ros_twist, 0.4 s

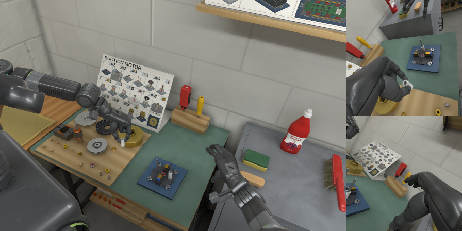R 558 -183 152, 33 56 -76, 49 59 64, 96, tips 15 -12 123, 21 106 124, 4 106 125, -13 107 122, -28 104 102. L 422 153 161, -11 -13 -98, -77 63 0, 3, tips 15 -34 124, 16 -59 125, 7 -45 63, -10 -43 56, -22 -42 51. Base. Camera -17 -388 868, 63 44 -64, 62 -79 7

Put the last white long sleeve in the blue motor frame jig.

right_twist: {linear: {x: 0.001, y: -0.002, z: -0.001}, angular: {x: 0.00, y: 0.00, z: 0.00}}
right_gripper: {position: 0.096}
right_thumb: {thumb_x: 0.000, thumb_y: 0.000, thumb_z: 0.000}
right_index: {index_x: 0.000, index_y: 0.000, index_z: 0.000}
right_middle: {middle_x: 0.000, middle_y: 0.000, middle_z: 0.000}
right_ring: {ring_x: 0.000, ring_y: 0.000, ring_z: 0.000}
right_little: {little_x: 0.000, little_y: 0.000, little_z: 0.000}
left_twist: {linear: {x: 0.078, y: -0.217, z: 0.017}, angular: {x: 0.01, y: 0.00, z: 0.17}}
left_gripper: {position: 0.000}
left_thumb: {thumb_x: 0.000, thumb_y: 0.000, thumb_z: 0.000}
left_index: {index_x: 0.000, index_y: 0.000, index_z: 0.000}
left_middle: {middle_x: 0.000, middle_y: 0.000, middle_z: 0.000}
left_ring: {ring_x: 0.000, ring_y: 0.000, ring_z: 0.000}
left_little: {little_x: 0.000, little_y: 0.000, little_z: 0.000}
cmd_vel: {linear: {x: 0.000, y: 0.000}, angular: {z: 0.000}}
